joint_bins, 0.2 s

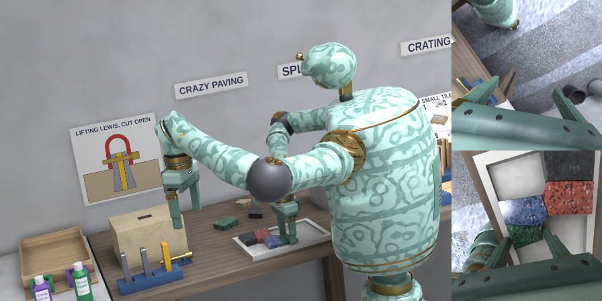R joints 93 26 -114 127 -136 86 42, 319 -83 832, 0 1 -100, 63 -78 0, 68. L joints 131 76 -101 106 154 -136 82, 416 422 1107, 0 0 -100, 0 100 0, 110. Torso joints 298. Base. Camera -194 1691 1608, 35 -90 -25, -94 -32 -14

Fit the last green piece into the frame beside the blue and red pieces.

132 126 130 130 131 132 128 157 128 128 128 128 128 128 128 255 128 128 128 128
